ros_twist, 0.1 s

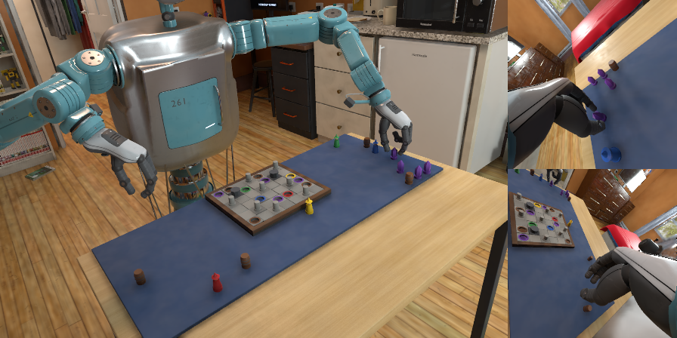R 512 -311 947, 0 0 -100, 79 62 0, 21, tips 15 29 124, 24 65 125, 6 65 125. L 614 383 818, 0 0 -100, -98 -18 0, 13, tips 15 -26 124, 16 -66 125, 6 -44 74. Base. Camera 1234 -482 1341, -74 47 -48, 58 81 -11

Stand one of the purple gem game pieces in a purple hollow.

right_twist: {linear: {x: 0.000, y: 0.000, z: 0.000}, angular: {x: 0.00, y: 0.00, z: 0.00}}
right_gripper: {position: 0.020}
right_thumb: {thumb_x: 0.000, thumb_y: 0.000, thumb_z: 0.000}
right_index: {index_x: 0.000, index_y: 0.000, index_z: 0.000}
right_middle: {middle_x: 0.000, middle_y: 0.000, middle_z: 0.000}
left_twist: {linear: {x: 0.002, y: 0.000, z: -0.006}, angular: {x: 0.00, y: 0.00, z: 0.00}}
left_gripper: {position: 0.014}
left_thumb: {thumb_x: 0.000, thumb_y: 0.000, thumb_z: 0.000}
left_index: {index_x: 0.000, index_y: 0.000, index_z: 0.000}
left_middle: {middle_x: 0.000, middle_y: 0.000, middle_z: 0.000}
cmd_vel: {linear: {x: 0.000, y: 0.000}, angular: {z: 0.00}}
